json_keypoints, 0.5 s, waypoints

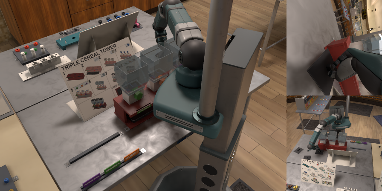R 392 -357 867, 14 45 -88, -96 29 0, 2, tips 15 35 124, 16 59 125, 7 44 64. Base. Camera -217 823 1811, 40 -63 -66, -86 -51 -4
{"arm": {"points": [375.6, -411.4, 972.8, 402.2, -360.5, 866.9, 381.6, -354.2, 867.0], "thumb": [15.2, 34.8, 123.6], "index": [16.3, 58.5, 125.1], "middle": [6.5, 44.1, 64.3]}, "base": [0.0, 0.0, 0.000]}

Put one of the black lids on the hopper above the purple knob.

{"arm": {"points": [372.6, -408.9, 1036.3, 399.5, -357.1, 931.0, 380.4, -351.4, 930.8], "thumb": [16.2, 46.5, 119.7], "index": [18.1, 46.4, 121.0], "middle": [6.5, 45.0, 63.3]}, "base": [0.1, 0.0, 0.000]}
